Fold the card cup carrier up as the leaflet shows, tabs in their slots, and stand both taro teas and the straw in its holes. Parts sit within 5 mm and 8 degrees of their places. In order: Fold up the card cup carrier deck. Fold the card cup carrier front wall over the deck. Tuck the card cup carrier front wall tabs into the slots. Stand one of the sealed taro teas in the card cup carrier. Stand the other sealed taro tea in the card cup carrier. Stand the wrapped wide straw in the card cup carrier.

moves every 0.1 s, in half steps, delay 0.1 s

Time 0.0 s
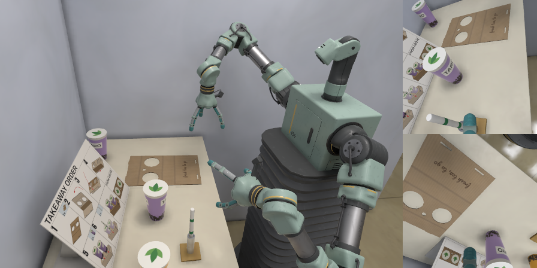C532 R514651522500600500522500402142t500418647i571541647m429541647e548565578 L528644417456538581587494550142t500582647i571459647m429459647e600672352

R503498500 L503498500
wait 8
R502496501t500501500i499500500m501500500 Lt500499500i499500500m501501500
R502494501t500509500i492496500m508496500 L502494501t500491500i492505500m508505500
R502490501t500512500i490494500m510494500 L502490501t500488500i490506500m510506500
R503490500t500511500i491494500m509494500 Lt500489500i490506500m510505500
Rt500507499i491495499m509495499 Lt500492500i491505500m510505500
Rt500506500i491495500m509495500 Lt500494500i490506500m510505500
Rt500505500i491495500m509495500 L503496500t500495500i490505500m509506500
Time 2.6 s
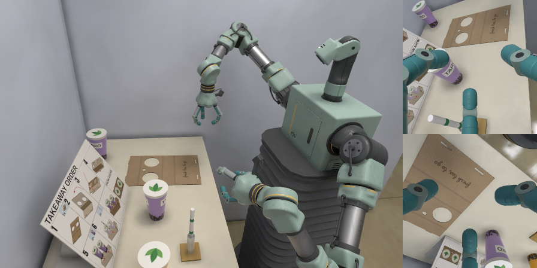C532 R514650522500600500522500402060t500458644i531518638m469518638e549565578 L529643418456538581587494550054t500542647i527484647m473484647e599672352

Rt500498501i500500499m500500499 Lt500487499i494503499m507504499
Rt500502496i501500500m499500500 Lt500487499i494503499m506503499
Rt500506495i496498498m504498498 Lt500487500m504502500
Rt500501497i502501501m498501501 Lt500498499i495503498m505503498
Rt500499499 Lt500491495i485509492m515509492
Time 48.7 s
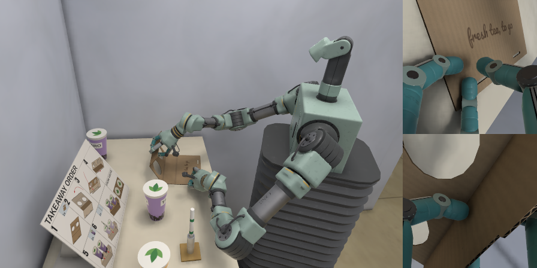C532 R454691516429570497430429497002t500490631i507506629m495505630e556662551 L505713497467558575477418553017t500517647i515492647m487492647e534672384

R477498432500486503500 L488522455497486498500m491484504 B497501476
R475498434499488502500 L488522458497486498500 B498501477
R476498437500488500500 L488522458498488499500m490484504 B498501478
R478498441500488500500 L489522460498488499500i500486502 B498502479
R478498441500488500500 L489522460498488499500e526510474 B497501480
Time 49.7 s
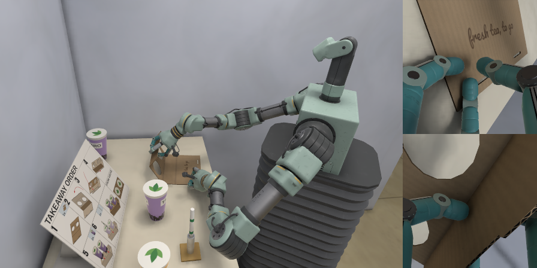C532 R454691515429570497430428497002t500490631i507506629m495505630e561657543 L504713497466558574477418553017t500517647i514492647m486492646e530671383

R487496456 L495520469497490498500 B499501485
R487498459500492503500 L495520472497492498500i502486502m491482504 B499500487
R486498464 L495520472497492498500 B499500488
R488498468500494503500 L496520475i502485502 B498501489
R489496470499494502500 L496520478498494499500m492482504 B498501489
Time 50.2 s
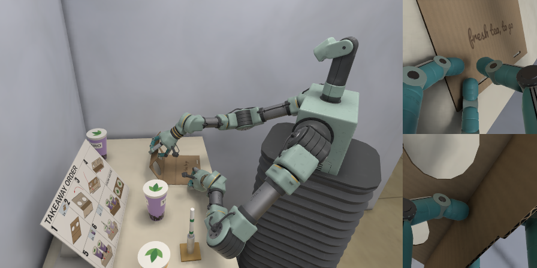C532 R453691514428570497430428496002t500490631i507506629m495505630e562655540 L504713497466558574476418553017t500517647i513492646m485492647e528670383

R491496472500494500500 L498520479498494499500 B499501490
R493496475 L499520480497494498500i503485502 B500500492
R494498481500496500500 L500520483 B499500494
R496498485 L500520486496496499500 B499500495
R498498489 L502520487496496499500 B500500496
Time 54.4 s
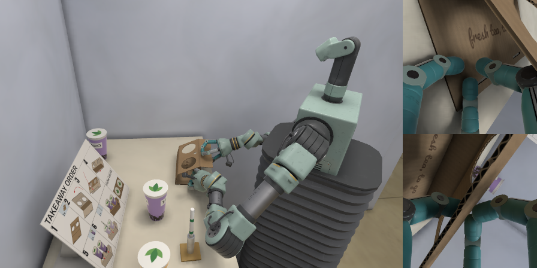C532 R512691517407537496463407498005t500488633i508507630m494507631e621689559 L504713497466557575476418552016t500516646i514493647m486493646e527670383

L504494491m493480504
L508488467
L515482440496502499500
L517480419t500503501i505487502
L516478414i503491501m497487502
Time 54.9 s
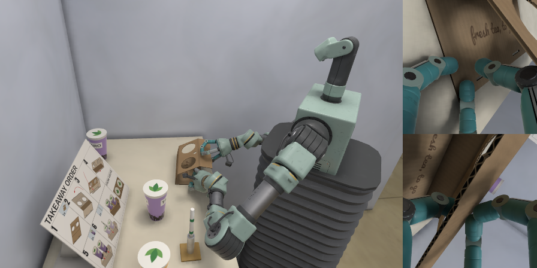C532 R511692517407537495463407498006t500488633i508507630m494507631e621689559 L506711490467558574476419553030t500516647i518480650m482482649e527666377

L516478418498500499500t500501500i497500498m499495500
L513476426t500499500i496511498m503501499
L509480448i496513498m505510498
Li498510498m504513497
Lm503512498
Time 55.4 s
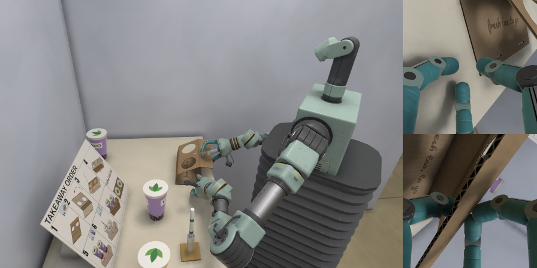C532 R512692517407538496462407498006t500487633i508507630m494507631e621689559 L508707477467559574476419554022t500516647i515490647m484485648e530657365

Li499502499m501507498
hold
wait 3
L503500502
hold
hold
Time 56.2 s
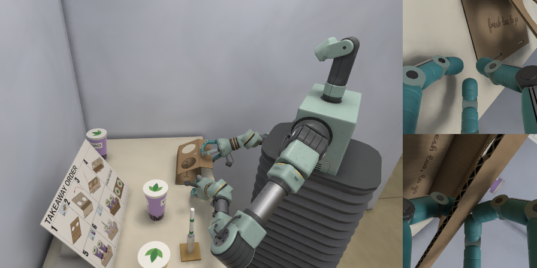C532 R511692517407538496462407498006t500487633i508507630m494507631e621689559 L508707477467559574476419554017t500516647i514492647m486492646e530656365

L502498501
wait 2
L492474494491500491500t500508499i507496500m493496500
L484450489483502483500t500517499i514492500m486492500
L470428491474502474500t500523500i520488500m480488500
L463422501470502469500t500525500i523487500m477487500
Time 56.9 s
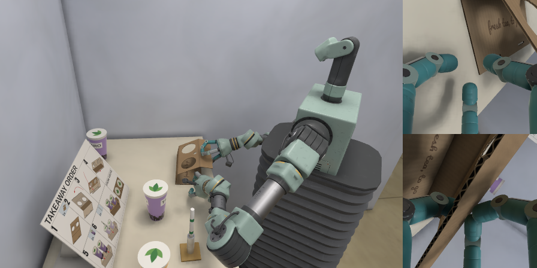C532 R511692517407538496462407498006t500487633i508507630m494507630e621689559 L505702476471566570471425559047t500533646i527485647m473485646e524650366

L455424520468504465500t500523500i521488500m479488500
L449428538468504465500
L445434557466504464500t500507500e418458604
L444440570466504464500
L443448582466504464500
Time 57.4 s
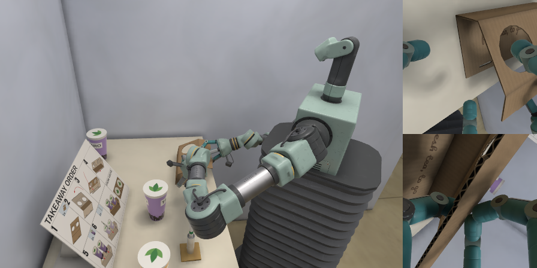C532 R511692517407538496462407498006t500487633i508507630m494507630e621689559 L495690482489584554457448574093t500555647i547473647m453473646e509638381

L443456592466504464500
L447466600468504465500
L451476605468504465500
L457488607468504465500
L464498604468502465500
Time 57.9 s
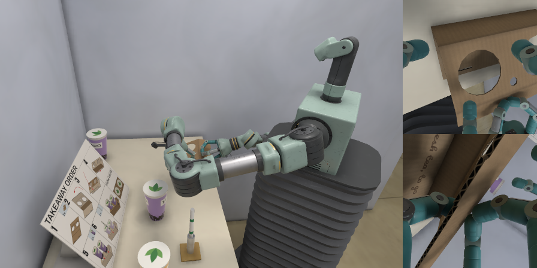C532 R511692517407538496462407498006t500487633i508507630m494507630e621689559 L484685501512593534450477583094t500555647i547473647m453473646e497631413

L474510597470502469500
L485518587471502472500
L495526574474502474500
L503530563477502477500
L507524542484500484500
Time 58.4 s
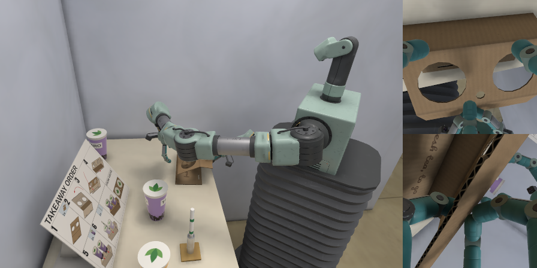C532 R511692517407538496462407498006t500487633i508507630m494507630e621689559 L481689517532593515450504586094t500555647i547473647m453473646e501628449

hold
L505504506
hold
hold
hold
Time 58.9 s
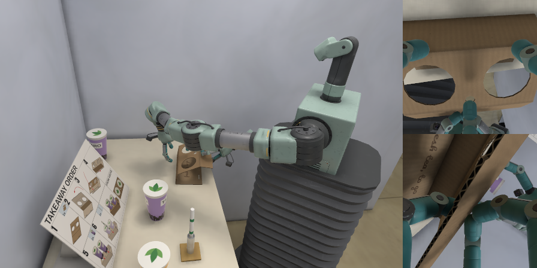C532 R512692517407538496462407498006t500487633i508507630m494507630e621689559 L482691520536593511450509586094t500555647i547473647m453473646e504629458

hold
hold
hold
L503496495
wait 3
R503510500 L514514498
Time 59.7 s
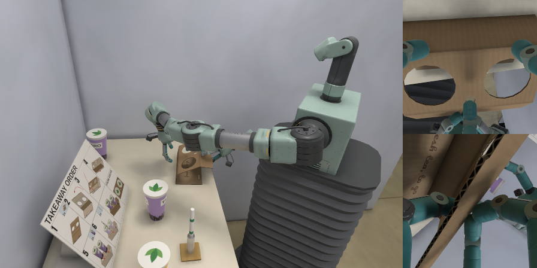C532 R512692517407538496462407498006t500487633i508507630m494507630e621689559 L482691520536593511450509586094t500555647i547473647m453473646e504629458

R503522500i501498500 L521532498499502502500
R503532500m499497499 L526544498499502504500
R501534498m499497500 L523544499499500504500
R501534498t500504497 L518536498500500507500
R501528498 L516528499500498510500
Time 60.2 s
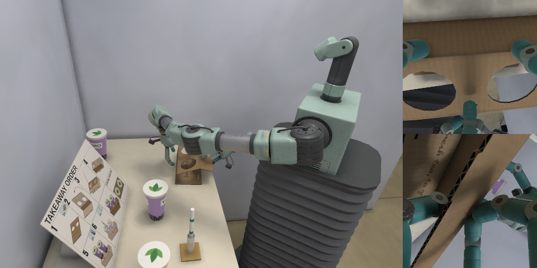C532 R512696517407537496463407499006t500487634i508507630m494507630e623690558 L485698520534593511450508586094t500555647i547473647m453473646e504633455

R503520500t500504497i501499501 L513518499
L511510498
hold
L507504497
Lm499499501
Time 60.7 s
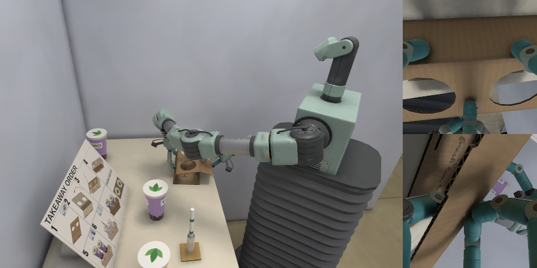C532 R512700517407538496462407498006t500486634i508506629m494507630e625691558 L486701520530595511449506586093t500555647i547473647m453473646e504635453

hold
Li501499500
R498496499
Ri502499501m498498501 Li500499500m498498500
R499498502501502498500t500500498i506502502m494500502
R500498503501502496500t500491499i513506503m486505503
R500498503500502493500t500485499i517508503m481508503
R503496502500502493500t500486500i513507502m482508502
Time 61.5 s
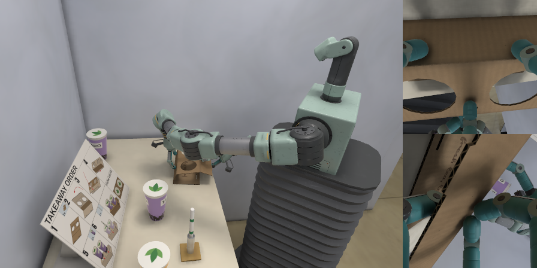C532 R512700518408539496461408498021t500480633i516510631m486509631e624691557 L487701520531595511449506586095t500555647i548472647m451472647e504635453

R506496499500500493500t500492500
R506496499500500493500m496502500
R504498498500500493500 Lm502500501
R504498498500500493500
R504498498500500493500t500501499
